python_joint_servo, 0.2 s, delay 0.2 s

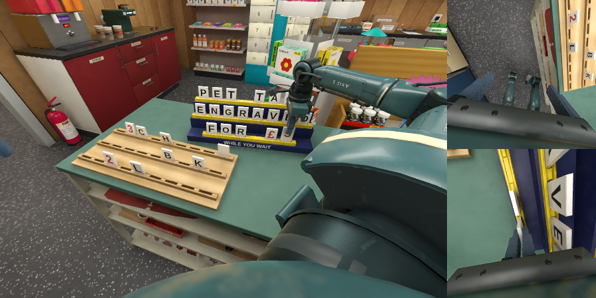R joints 92 100 -93 92 -90 89 -44, 315 -595 97, 1 0 -100, 60 -80 0, 6. L joints 125 28 -101 89 -60 97 -120, 448 106 307, 0 0 -100, 0 -100 0, 110. Torso joints 336. Base. Head -43 41. Camera 91 -57 471, 55 -51 -66, -68 -73 0
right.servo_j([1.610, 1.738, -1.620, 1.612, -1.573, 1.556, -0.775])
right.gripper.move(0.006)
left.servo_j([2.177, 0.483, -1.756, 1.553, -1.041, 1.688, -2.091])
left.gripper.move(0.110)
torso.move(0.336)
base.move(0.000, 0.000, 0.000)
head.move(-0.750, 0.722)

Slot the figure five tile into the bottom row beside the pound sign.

right.servo_j([1.585, 1.737, -1.646, 1.608, -1.570, 1.504, -0.779])
right.gripper.move(0.000)
